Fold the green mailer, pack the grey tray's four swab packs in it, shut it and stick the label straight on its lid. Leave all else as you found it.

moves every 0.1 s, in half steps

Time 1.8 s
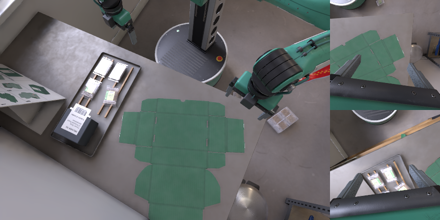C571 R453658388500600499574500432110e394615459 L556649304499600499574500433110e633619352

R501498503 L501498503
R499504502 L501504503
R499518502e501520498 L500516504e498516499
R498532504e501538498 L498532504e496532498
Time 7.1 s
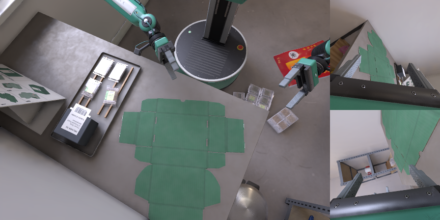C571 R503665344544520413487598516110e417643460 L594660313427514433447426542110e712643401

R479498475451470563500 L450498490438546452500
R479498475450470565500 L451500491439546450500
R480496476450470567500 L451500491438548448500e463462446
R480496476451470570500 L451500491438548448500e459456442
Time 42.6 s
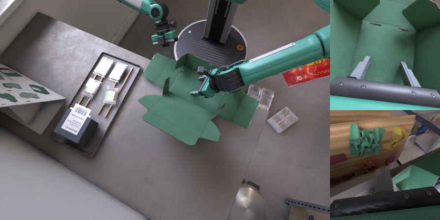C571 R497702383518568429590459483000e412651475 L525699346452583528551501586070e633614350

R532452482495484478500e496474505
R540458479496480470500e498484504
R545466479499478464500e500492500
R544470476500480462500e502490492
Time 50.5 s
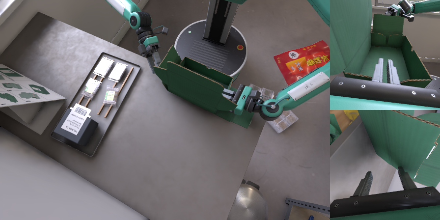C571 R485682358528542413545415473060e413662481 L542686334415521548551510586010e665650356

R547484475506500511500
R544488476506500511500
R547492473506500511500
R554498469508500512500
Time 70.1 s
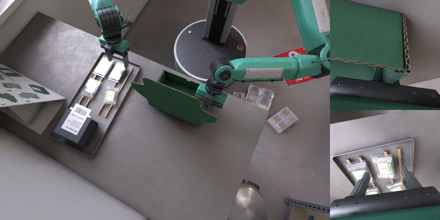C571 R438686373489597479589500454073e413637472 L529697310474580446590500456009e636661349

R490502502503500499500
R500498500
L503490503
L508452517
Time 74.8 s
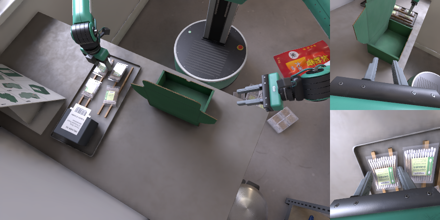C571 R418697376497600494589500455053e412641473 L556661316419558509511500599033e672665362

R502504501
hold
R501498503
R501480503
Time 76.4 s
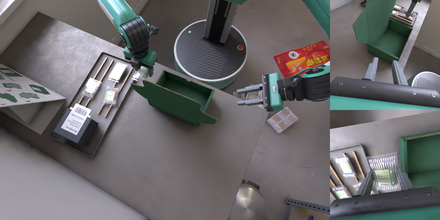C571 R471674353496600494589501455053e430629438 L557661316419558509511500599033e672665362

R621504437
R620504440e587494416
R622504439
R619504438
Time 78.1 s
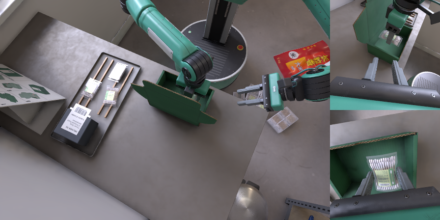C571 R517681327497600494589500455053e467631408 L557661316419558509511500599033e672665362

hold
R500528504
R500558504
R498574504
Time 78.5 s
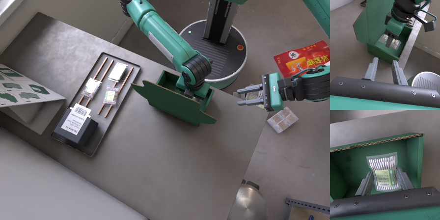C571 R517689327497600494589500455053e467634408 L557661316419558509511500599033e672665362

R499568502
R501554503
R501534503498500499516
R501514503
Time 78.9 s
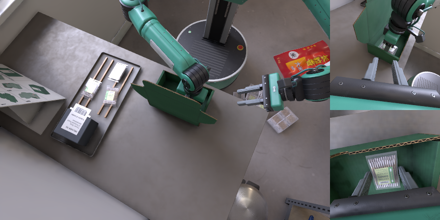C571 R517699327497600494589500455064e467640408 L557661316419558509511499599033e672665362

R498502504
hold
R498490504
R502446505
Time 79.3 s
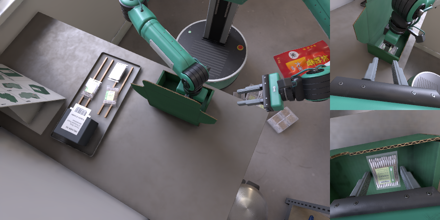C571 R517698327497600494589500455069e466641408 L557661316419558509511499599033e672665362

R500400509
R491384516
R472402527
R435438541
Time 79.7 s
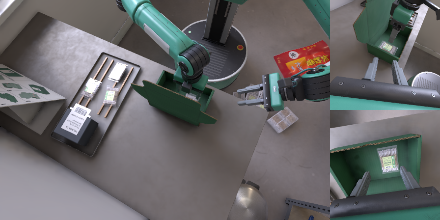C571 R515679330497600493589500455069e463630410 L557661316419557509511500599033e672665362

R403474554501500498500
R383492563502500496500
R378492565
R381492564
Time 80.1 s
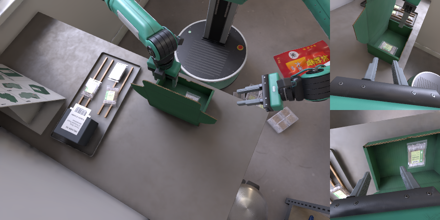C571 R490675343498600493589498455069e444629424 L556661316419558509511500599033e672665362

R385492564503500499500
R385494564503500497500
R384496561502500496504
R386506558502500496500e442510579
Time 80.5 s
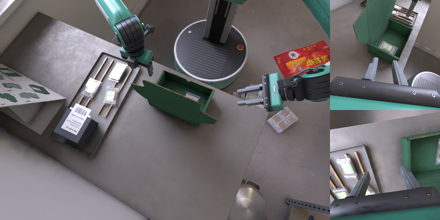C571 R466674356500600494589497455073e428631441 L557661316419558509511500599033e672665362

R387520554502500495500e450514576
R389540546502500492500
R394554540502500492500
R411550532503498493500
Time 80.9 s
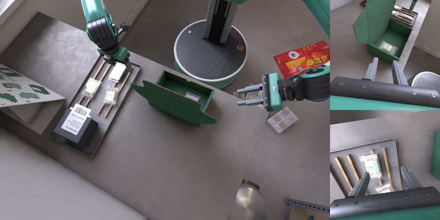C571 R443683366506600495589493456073e418635457 L557661316419558509511500599033e672665362

R432536524502498495500
R464518512
hold
hold
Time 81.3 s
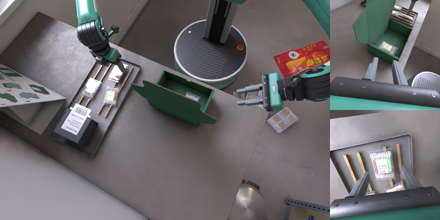C571 R436687368508600496590491456073e416638461 L557661316419558509511500599033e672665362

hold
R501498503
hold
R503498503
hold
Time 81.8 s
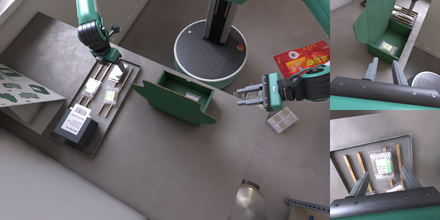C571 R437687368507600496590492456073e416638462 L556661316419558509511500599033e672665362

hold
hold
R497514503500502500500
R494532504500502500497
R493542506500502500500
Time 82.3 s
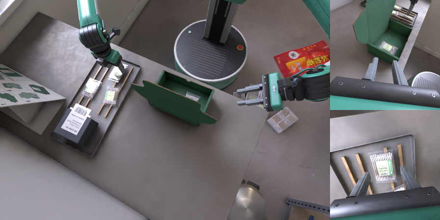C571 R436691368507600496589492455070e416640462 L557661316419558509511500599033e672665362

R494540504498502499500
R498538504
R502534501500502500500
R502520501
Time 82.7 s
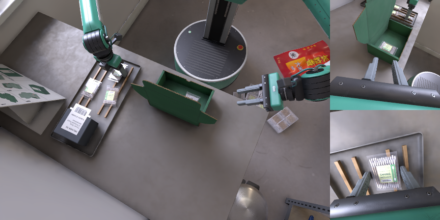C571 R436699368508600496588491454070e416643462 L556661316419558509511500599033e672665362

R502506501500500500483
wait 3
R499502502
hold
R499498502
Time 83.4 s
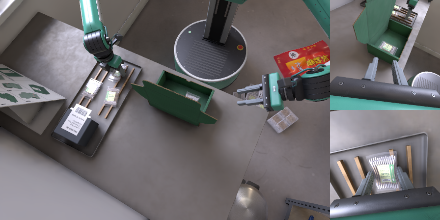C571 R436699368507600496588492454054e416644462 L557661316419558509511500599033e672665362

R499486502
R502464501
R520424494497500501500e507466485
R546396486498500504500e513450471
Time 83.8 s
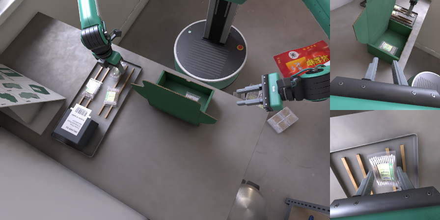C571 R438689367507600495589491454053e416640462 L556661316419558509511500599033e672665362

R583400472497500507500
R610428462497498512500
R624456455497498512500
R627470448496500509500
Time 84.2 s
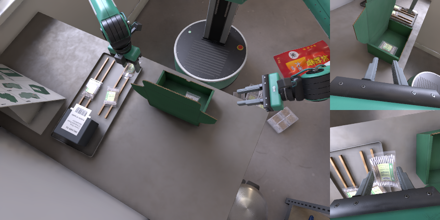C571 R457676360500600494589497455053e422632449 L557661316419558509511500599033e672665362

R628486442
R627498433e579488400
R626508430
R618514433
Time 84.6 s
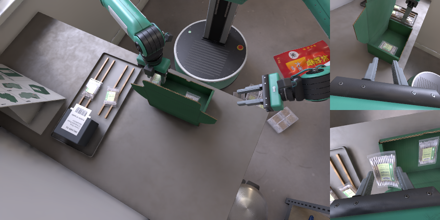C571 R484675346499600493589498455053e437629430 L557661316419558509511499599033e672665362

R594526444
R561534458
R528524478
hold
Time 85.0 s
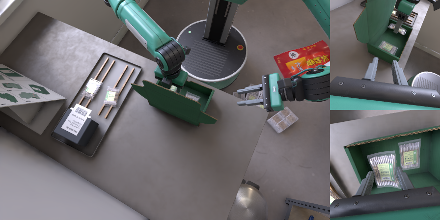C571 R499681336499600493589498455053e449632418 L557661316419558509511499599033e672665362

hold
R498498504
hold
hold
hold
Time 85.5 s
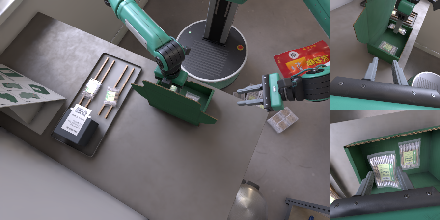C571 R499681336499600493589498455053e449632419 L557661316419558509511500599033e672665362

hold
hold
hold
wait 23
R499526502502500505500
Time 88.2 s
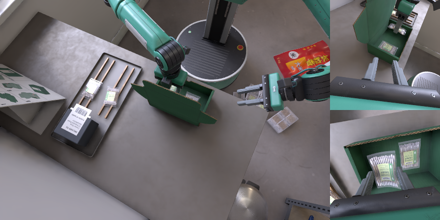C571 R499681336499600493589498455053e449632419 L557661316419558509511500599033e672665362

R499556502503500508500
R499574502505500509500
R498568504503500508500
R498552504502500505500
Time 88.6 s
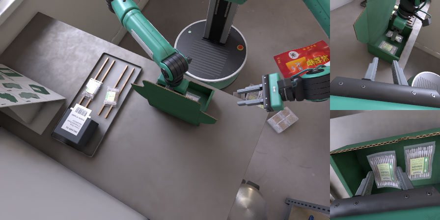C571 R499696336493600496589505455053e452637416 L557661316419558509511499599033e672665362

R498534504501500503515
R499516502
hold
hold
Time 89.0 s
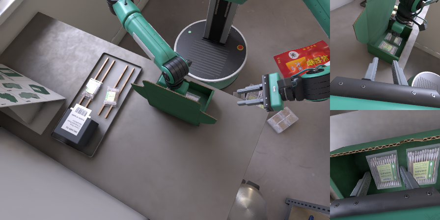C571 R499699336492600496589506455068e452640416 L557661316419558509511500599033e672665362

R500488504
R501444507
R499398511
R485386518498500499500
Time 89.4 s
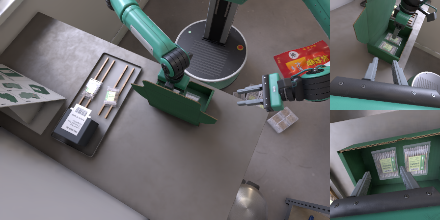C571 R499685337492600496589505455068e452634417 L557661316419557509511499599033e672665362

R463406529496498500500
R427442544494496499500
R399474557493494501500
R384490566493492501500
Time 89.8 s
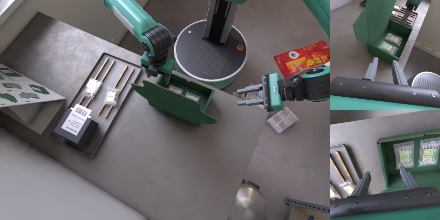C571 R482675347491599491591504458068e439628428 L557661316419558509511499599033e672665362

R382490567493492501505
R384494557491492500500
R388502539488490501500
R395520498485488504500e463516558
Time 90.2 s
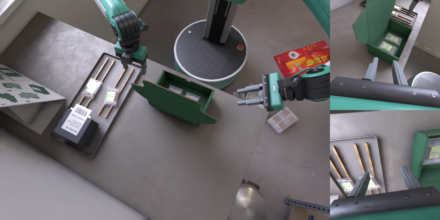C571 R458675357491598482593502464073e424630448 L557661316419558509511500599033e672665362

R397536460480484504500
R399546436476480504500
R401548433474480504500
R415540446479484503500
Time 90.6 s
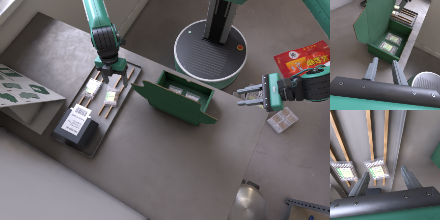C571 R440683346492594468597500475073e420637453 L557661316419558509511499599033e672665362

R435530459483488503500
R469514477
R491504491495498502500
hold
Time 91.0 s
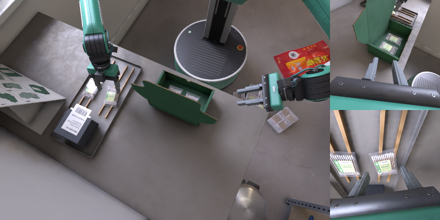C571 R431687340492591460598500481073e419640454 L557661316419558509511500599033e672665362

hold
hold
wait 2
R502498501
hold
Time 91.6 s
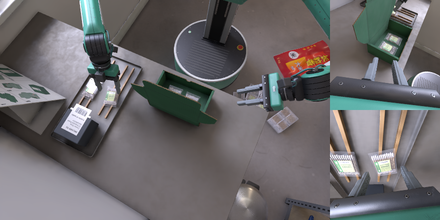C571 R431687340492591460598500481073e419640454 L557661316419558509511500599033e672665362

hold
hold
R500512496
R500528491500498500500
R499536488
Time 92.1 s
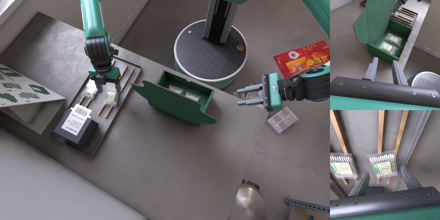C571 R431691338492591460598500481073e420642453 L557661316419558509511500599033e672665362

R497536488
R497534488500500500500
R499530488
R501518494
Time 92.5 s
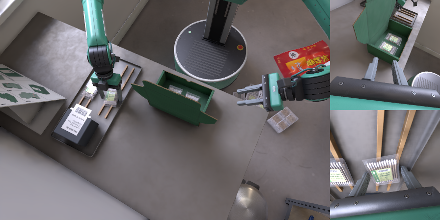C571 R430698335493591460598500481073e422645450 L556661316419558509511500599033e672665362

R500506500500500500480
R499500502
hold
hold
R498498504
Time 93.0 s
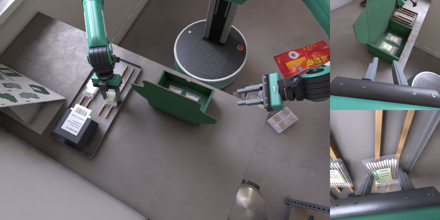C571 R431698335493591460598500482054e422645449 L557661316419558509511500599033e672665362

R500486509
R503466517
R516430532500504500500
R537406550500508500500
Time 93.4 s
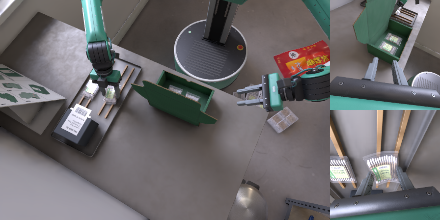C571 R431694337492591460598500481053e420642452 L556661316419558509511499599033e672665362

R571412565500518500500e486452531
R602436575500528500500
R616452577500532500500
R617458567502530501500
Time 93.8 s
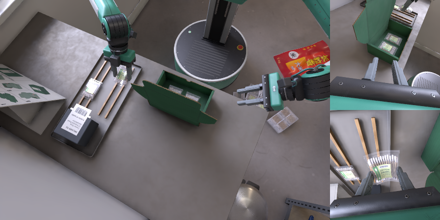C571 R451677353485591462593500464053e418633457 L557661316419558509511500599033e672665362

R617474523502520501500
R622488474500510500500
R625502443
R625504429
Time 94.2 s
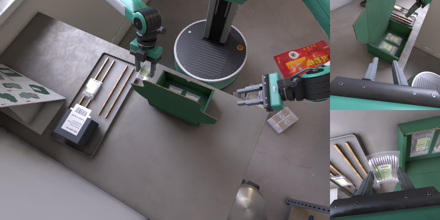C571 R475674350481591463589500455053e427630442 L557661316419558509511499599033e672665362

R626504426
R629504425
R624506427
R616510430
